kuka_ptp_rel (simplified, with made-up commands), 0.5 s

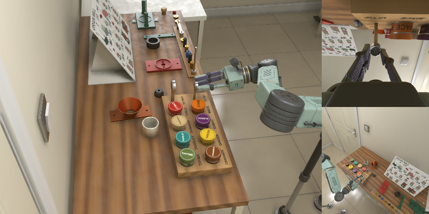R joints -4 111 99 137 -29 -105 63, 606 -366 958, 93 -30 -21, 30 95 -2, 27. Torso joints 589. Base. Camera 1145 501 1817, -29 -66 -70, -92 39 1

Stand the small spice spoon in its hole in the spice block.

PTP_REL {A1 0.11, A2 0.31, A3 -1.24, A4 0.86, A5 -1.11, A6 -1.12, A7 0.12}
GRIP(36.5)
